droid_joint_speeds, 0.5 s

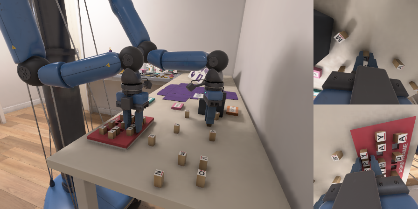R joints -27 2 102 0 -105 104, 409 -51 35, 0 0 -100, -98 -22 0, 30. L joints -4 29 64 0 -92 31, 605 179 28, 0 0 -100, 45 -89 0, 17. Torso joints 711. Base. Camera 743 -431 289, -51 80 -32, 84 54 2

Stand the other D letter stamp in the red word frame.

[0.07, 0.02, 0.17, 0.00, -0.19, -0.07, 0.68, -0.03, -0.04, 0.30, 0.00, -0.26, -0.09, 1.00, 0.000, 0.000, 0.000, 0.000]
